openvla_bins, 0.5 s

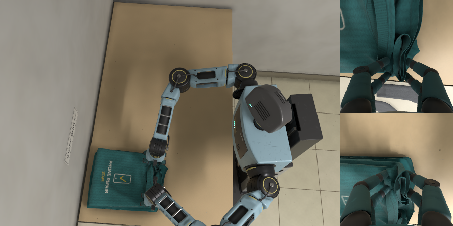R -75 222 1612, -12 38 92, 99 11 8, 28, tips 19 -23 131, 19 22 131, -19 22 131, -19 -22 131. L -80 401 1538, -11 37 92, 99 11 8, 27, tips 18 22 131, 19 -21 131, -19 -21 131, -19 22 131. Base. Camera 1651, 1 -38 -92

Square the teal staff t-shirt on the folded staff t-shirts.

129 128 128 127 136 125 85 128 125 128 128 131 128 128 131 128 128 125 128 129 128 127 127 136 125 86 128 132 128 128 126 127 128 125 127 128 131 128 128 128 128
